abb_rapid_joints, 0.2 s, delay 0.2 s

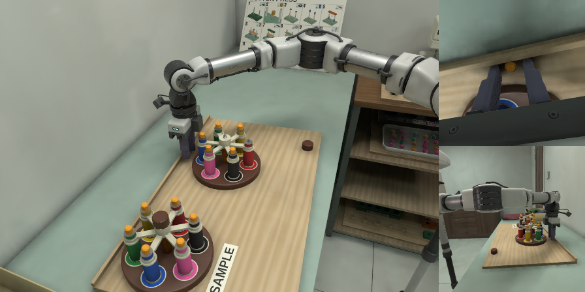R joints 26 92 -93 75 -87 87 -139, 841 124 29, 0 0 -100, 14 -99 0, 29. Torso joints 523. Base. Camera 406 742 576, 39 -71 -58, -89 -45 -5
MoveAbsJ [26.0,92.5,-93.4,75.1,-86.5,87.2,-138.9], vmax, fine, tool0;
g_MoveTo 28.8;
Set_torso [522.9];
Set_base [0.0,0.0,0.0];

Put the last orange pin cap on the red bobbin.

MoveAbsJ [26.0,92.4,-93.4,75.2,-86.6,87.1,-138.9], vmax, fine, tool0;
g_MoveTo 0.0;
Set_base [0.1,0.1,0.0];
